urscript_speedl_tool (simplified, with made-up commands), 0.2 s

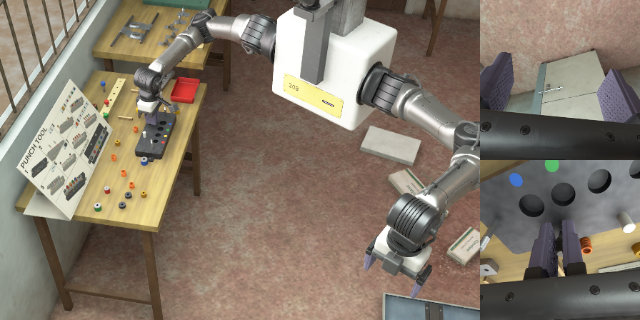R -283 1374 1612, 0 100 0, -33 0 -94, 9. L 333 991 694, 0 100 0, 78 0 -62, 94. Base. Camera 1428, 2 70 72, 100 -2 0

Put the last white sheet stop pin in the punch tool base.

right: speedl(in_tool([0.000, 0.001, 0.018, 0.00, 0.00, 0.00]), a=5)
right: rq_move(254)
left: speedl(in_tool([0.000, 0.000, 0.000, 0.00, 0.00, 0.00]), a=5)
left: rq_move(0)
set_base([0.000, 0.000, 0.00])
